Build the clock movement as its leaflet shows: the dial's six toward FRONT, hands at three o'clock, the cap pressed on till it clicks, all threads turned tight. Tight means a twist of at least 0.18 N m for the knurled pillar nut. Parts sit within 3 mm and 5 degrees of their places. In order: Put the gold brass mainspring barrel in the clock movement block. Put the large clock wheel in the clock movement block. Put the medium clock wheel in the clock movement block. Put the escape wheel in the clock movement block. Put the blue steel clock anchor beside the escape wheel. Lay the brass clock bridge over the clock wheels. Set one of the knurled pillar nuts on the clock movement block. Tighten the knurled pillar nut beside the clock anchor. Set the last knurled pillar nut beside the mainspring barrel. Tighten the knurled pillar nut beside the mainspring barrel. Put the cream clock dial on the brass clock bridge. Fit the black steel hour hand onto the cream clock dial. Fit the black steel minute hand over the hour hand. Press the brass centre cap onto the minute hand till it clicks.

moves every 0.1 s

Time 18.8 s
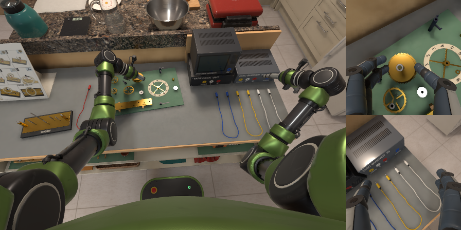C563 R622650367528584547586500448126t500425646i512574647m488574647e571644274 L448680403515585550588512453052t500531647i512458646m488465650e432630299

L541480460500503504500
L544479457499503504500
L543479458499503504500
L539481462500503503500
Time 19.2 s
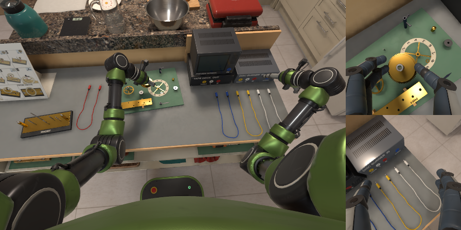C563 R621650368528584547586500448126t500425646i512574647m488574647e571644274 L461674390513586549586516451052t500531647i512458646m488465650e439639286

L533484467500503502500
L525488474500502502500
L518491481500502501500
L510494489
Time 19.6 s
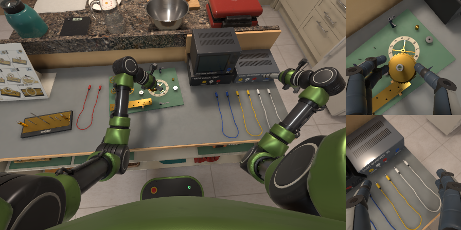C563 R621650368528584547586500448126t500425646i512574647m488574647e571644274 L472669380511586549584518448052t500531647i512458646m488465650e442642280

hold
hold
hold
L499499499500500500500
B500503500
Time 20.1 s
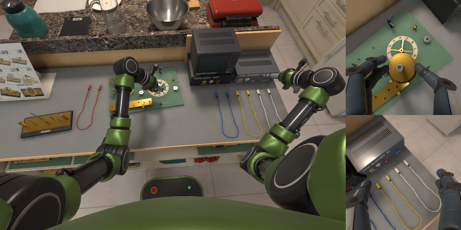C563 R621650368528584547586500448126t500425646i512574647m488574647e571644274 L472669380512586549583518448052t500531647i512458646m488465650e443642279

B500509500
B500515500
B500521500
B500527500
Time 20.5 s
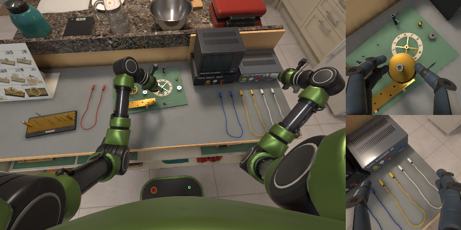C563 R621650368528584547586501448126t500425646i512574647m488574647e570644274 L471669380512587549583518448052t500531647i512458646m488465650e442642279

B500532500
B500537500
B500543500
B500548500
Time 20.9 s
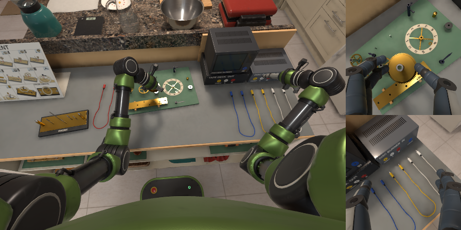C563 R621651368528584547586501448126t500425646i512574647m488574647e573644275 L472669380512587549583518448052t500531647i512458646m488465650e444642279

B499552500
B499556500
B500560500
B500563500
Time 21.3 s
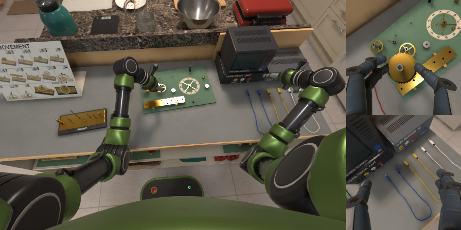C563 R621650368528584547586501448126t500425646i512574647m488574647e574644275 L472669380512586549583518448052t500531647i512458646m488465650e446642279

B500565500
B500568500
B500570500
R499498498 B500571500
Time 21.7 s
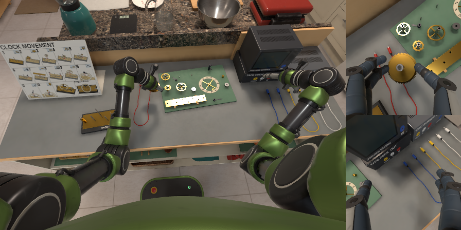C563 R621650368528584547586500448126t500425646i512574647m488574647e575644275 L472669380512586549583518448052t500531647i512458646m488465650e446642279

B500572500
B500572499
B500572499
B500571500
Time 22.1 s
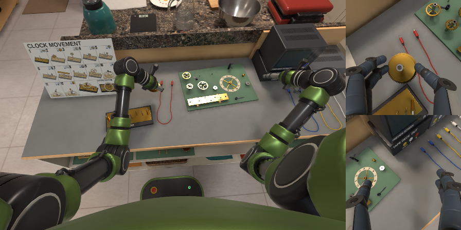C563 R621650368528584547586500448126t500425646i512574647m488574647e575644275 L472669380512586549583518448052t500531647i512458646m488465650e447642279

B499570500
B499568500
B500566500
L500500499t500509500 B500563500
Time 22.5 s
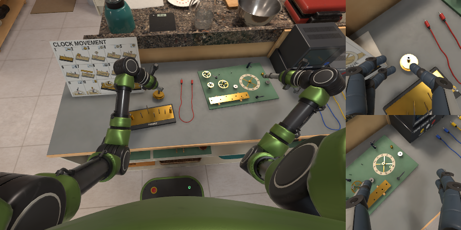C563 R622650368528584547586500448126t500425646i512574647m488574647e572644275 L473669380512586549583518448036t500521644i512458646m488478648e443642279

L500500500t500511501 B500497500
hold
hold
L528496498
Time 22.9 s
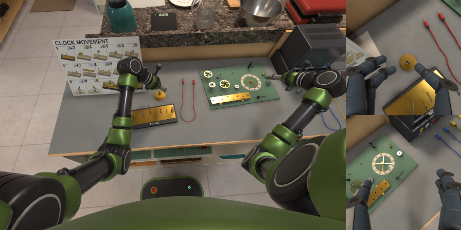C563 R624652367527584547585502448126t500425646i512574647m488574647e569643274 L474668380511586549583519448046t500531645i512458646m488479647e441642279

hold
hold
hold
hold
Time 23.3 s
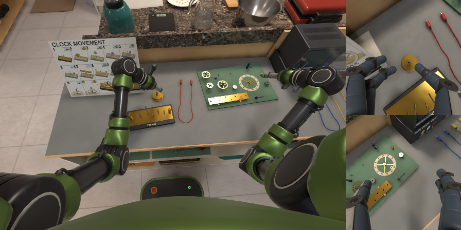C563 R621649367529584547586499448126t500425646i512574647m488574647e574644274 L472669379513586549584517448046t500532645i512458646m488479647e445642279

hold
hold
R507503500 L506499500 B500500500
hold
